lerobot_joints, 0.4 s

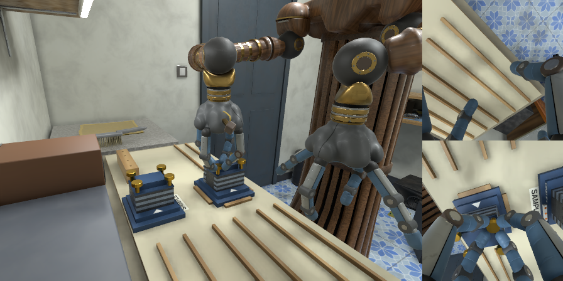R joints 3 81 -88 78 83 -95 135, 659 148 129, -7 -8 -99, 51 -86 3, 23, tips 0 -21 177, 22 1 177, 0 21 177, -21 1 176. L joints 77 95 -105 123 86 -74 50, 531 409 115, 0 0 -100, -100 -6 0, 88, tips 0 54 179, 146 0 158, 0 -54 179, -146 0 157. Torso joints 367. Camera 951 687 391, -42 -85 -31, -90 44 2
{"right_j1.pos": 2.8, "right_j2.pos": 81.4, "right_j3.pos": -88.0, "right_j4.pos": 77.7, "right_j5.pos": 83.4, "right_j6.pos": -95.1, "right_j7.pos": 134.6, "right_grip.pos": 12, "right_thumb_x.pos": 0.0, "right_thumb_y.pos": -21.3, "right_thumb_z.pos": 176.6, "right_index_x.pos": 21.7, "right_index_y.pos": 1.5, "right_index_z.pos": 177.1, "right_middle_x.pos": -0.2, "right_middle_y.pos": 21.0, "right_middle_z.pos": 177.3, "right_ring_x.pos": -20.5, "right_ring_y.pos": 1.0, "right_ring_z.pos": 176.5, "left_j1.pos": 76.8, "left_j2.pos": 95.0, "left_j3.pos": -105.1, "left_j4.pos": 123.3, "left_j5.pos": 85.7, "left_j6.pos": -74.4, "left_j7.pos": 49.8, "left_grip.pos": 45, "left_thumb_x.pos": 0.0, "left_thumb_y.pos": 53.9, "left_thumb_z.pos": 178.6, "left_index_x.pos": 145.9, "left_index_y.pos": 0.1, "left_index_z.pos": 157.5, "left_middle_x.pos": 0.2, "left_middle_y.pos": -54.0, "left_middle_z.pos": 178.6, "left_ring_x.pos": -145.7, "left_ring_y.pos": 0.1, "left_ring_z.pos": 157.2, "t1.pos": 367.0}

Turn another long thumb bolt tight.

{"right_j1.pos": 2.8, "right_j2.pos": 82.5, "right_j3.pos": -89.2, "right_j4.pos": 77.8, "right_j5.pos": 84.6, "right_j6.pos": -94.3, "right_j7.pos": 90.9, "right_grip.pos": 10, "right_thumb_x.pos": 0.0, "right_thumb_y.pos": -21.5, "right_thumb_z.pos": 176.2, "right_index_x.pos": 19.8, "right_index_y.pos": 1.2, "right_index_z.pos": 176.8, "right_middle_x.pos": 0.1, "right_middle_y.pos": 19.1, "right_middle_z.pos": 177.0, "right_ring_x.pos": -20.1, "right_ring_y.pos": 1.1, "right_ring_z.pos": 176.7, "left_j1.pos": 76.8, "left_j2.pos": 95.2, "left_j3.pos": -104.9, "left_j4.pos": 123.4, "left_j5.pos": 86.0, "left_j6.pos": -74.5, "left_j7.pos": 49.7, "left_grip.pos": 45, "left_thumb_x.pos": 0.0, "left_thumb_y.pos": 54.6, "left_thumb_z.pos": 178.6, "left_index_x.pos": 146.4, "left_index_y.pos": 0.1, "left_index_z.pos": 157.1, "left_middle_x.pos": 0.2, "left_middle_y.pos": -53.6, "left_middle_z.pos": 178.8, "left_ring_x.pos": -145.5, "left_ring_y.pos": 0.1, "left_ring_z.pos": 157.9, "t1.pos": 364.6}
